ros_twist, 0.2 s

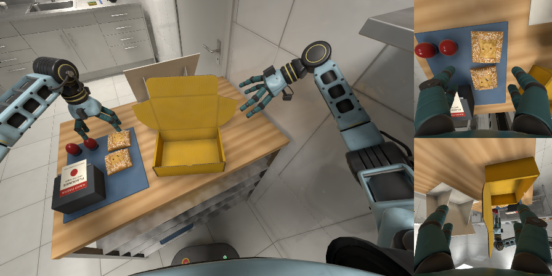R 567 -193 1122, 14 73 -67, -98 21 2, 112, tips 19 -66 131, 19 66 131, -19 66 131, -19 -66 131. L 554 336 1040, -2 -1 -100, 22 -98 0, 97, tips 19 57 132, 19 -56 133, -19 -56 133, -19 56 133. Base. Head -6 52. Camera 130 -8 1481, 61 -7 -79, -11 -99 0

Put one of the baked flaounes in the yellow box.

right_twist: {linear: {x: -0.002, y: -0.001, z: 0.001}, angular: {x: 0.00, y: 0.00, z: 0.00}}
right_gripper: {position: 0.112}
right_thumb: {thumb_x: 0.000, thumb_y: 0.000, thumb_z: 0.000}
right_index: {index_x: 0.000, index_y: 0.000, index_z: 0.000}
right_middle: {middle_x: 0.000, middle_y: 0.000, middle_z: 0.000}
right_ring: {ring_x: 0.000, ring_y: 0.000, ring_z: 0.000}
left_twist: {linear: {x: 0.127, y: -0.006, z: -0.041}, angular: {x: -0.01, y: -0.01, z: -0.03}}
left_gripper: {position: 0.103}
left_thumb: {thumb_x: 0.000, thumb_y: 0.019, thumb_z: -0.005}
left_index: {index_x: 0.000, index_y: -0.023, index_z: -0.011}
left_middle: {middle_x: 0.000, middle_y: -0.023, middle_z: -0.011}
left_ring: {ring_x: 0.000, ring_y: 0.023, ring_z: -0.011}
cmd_vel: {linear: {x: 0.000, y: 0.000}, angular: {z: 0.00}}
head: {pan: 0.00, tilt: 0.00}
